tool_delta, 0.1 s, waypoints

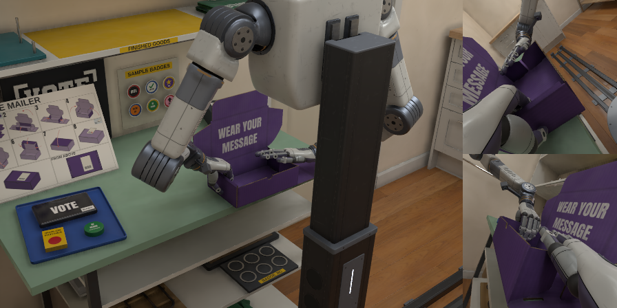R 162 933 1591, -58 73 -35, -78 -63 -2, 30, tips 56 104 75, 27 144 97, 4 153 102, -18 145 97, -40 122 85. L -24 918 1483, 13 99 9, -81 16 -57, 3, tips 14 -42 121, 16 -59 124, 3 -60 124, -13 -61 121, -29 -61 110. Base. Camera 1766, 0 47 88, 100 0 0

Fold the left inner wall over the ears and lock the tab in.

R500498501500501501499t500500500i500500499m500500500r500501499l499499502 L498506501527500499497t503479491i504520492m501510495r500503499l502505499 B500500500
